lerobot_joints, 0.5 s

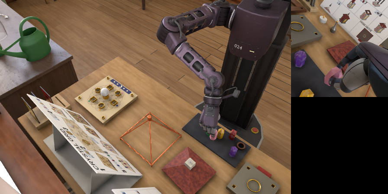R joints 100 20 -111 103 57 -52 91, 526 64 94, -4 21 -98, 98 21 1, 9, tips 13 23 104, 13 52 105, 6 37 56, -8 34 51, -17 33 46. Torso joints 572. Base. Camera 1073 186 881, -52 -42 -75, -59 81 -5
{"j1.pos": 100.1, "j2.pos": 20.3, "j3.pos": -110.8, "j4.pos": 102.6, "j5.pos": 56.6, "j6.pos": -51.8, "j7.pos": 91.0, "grip.pos": 11, "thumb_x.pos": 12.7, "thumb_y.pos": 23.0, "thumb_z.pos": 104.2, "index_x.pos": 12.8, "index_y.pos": 52.5, "index_z.pos": 104.9, "middle_x.pos": 5.6, "middle_y.pos": 37.1, "middle_z.pos": 56.3, "ring_x.pos": -8.3, "ring_y.pos": 33.7, "ring_z.pos": 51.0, "little_x.pos": -17.5, "little_y.pos": 32.6, "little_z.pos": 45.9, "t1.pos": 572.4, "forward.pos": 0.0, "left.pos": 0.0, "turn_left.pos": 0.0}

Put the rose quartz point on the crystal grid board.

{"j1.pos": 104.9, "j2.pos": 37.9, "j3.pos": -114.5, "j4.pos": 108.5, "j5.pos": 57.8, "j6.pos": -53.4, "j7.pos": 91.6, "grip.pos": 0, "thumb_x.pos": 13.7, "thumb_y.pos": 36.7, "thumb_z.pos": 100.6, "index_x.pos": 14.7, "index_y.pos": 39.2, "index_z.pos": 100.5, "middle_x.pos": 5.6, "middle_y.pos": 37.1, "middle_z.pos": 53.3, "ring_x.pos": -8.2, "ring_y.pos": 34.6, "ring_z.pos": 47.9, "little_x.pos": -17.6, "little_y.pos": 33.6, "little_z.pos": 43.9, "t1.pos": 571.8, "forward.pos": 0.0, "left.pos": 0.0, "turn_left.pos": 0.0}
